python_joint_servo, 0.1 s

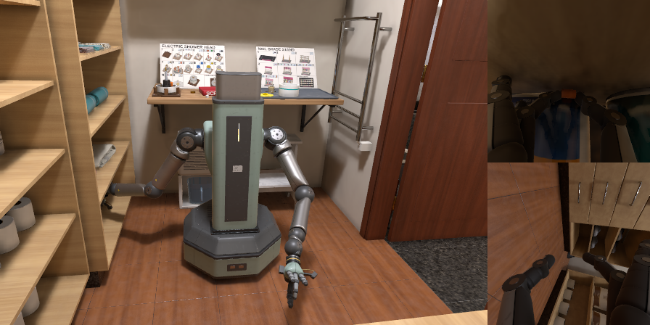R joints -41 24 -126 63 -4 -14 -58, -694 -150 295, -92 25 -30, -32 -6 94, 44, tips 0 -31 145, 23 102 129, 0 30 147, -23 102 129. L joints -2 29 51 61 -10 -44 -59, 337 854 136, 26 59 -77, -93 37 -3, 18, tips 0 18 144, 23 -90 139, 0 -18 146, -23 -78 145. Torso joints 165. Base. Camera -1622 207 1220, 92 -15 -37, -15 -99 4
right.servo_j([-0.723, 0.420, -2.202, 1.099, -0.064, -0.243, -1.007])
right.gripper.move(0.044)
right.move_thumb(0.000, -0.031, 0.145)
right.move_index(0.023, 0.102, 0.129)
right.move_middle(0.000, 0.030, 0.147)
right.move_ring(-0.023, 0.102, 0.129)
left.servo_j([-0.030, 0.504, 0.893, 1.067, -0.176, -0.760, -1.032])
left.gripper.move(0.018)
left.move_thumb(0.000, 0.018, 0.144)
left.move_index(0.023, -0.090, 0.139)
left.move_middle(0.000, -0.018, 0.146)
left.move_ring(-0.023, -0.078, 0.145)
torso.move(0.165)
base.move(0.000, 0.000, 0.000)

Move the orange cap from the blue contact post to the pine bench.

right.servo_j([-0.724, 0.422, -2.203, 1.103, -0.062, -0.246, -1.008])
right.move_thumb(0.000, -0.032, 0.145)
right.move_index(0.023, 0.102, 0.130)
right.move_middle(0.000, 0.030, 0.146)
right.move_ring(-0.023, 0.102, 0.130)
left.servo_j([-0.055, 0.469, 0.928, 1.157, -0.183, -0.809, -1.045])
left.gripper.move(0.003)
left.move_thumb(0.000, 0.011, 0.142)
left.move_index(0.023, -0.084, 0.142)
left.move_middle(0.000, -0.005, 0.142)
torso.move(0.164)
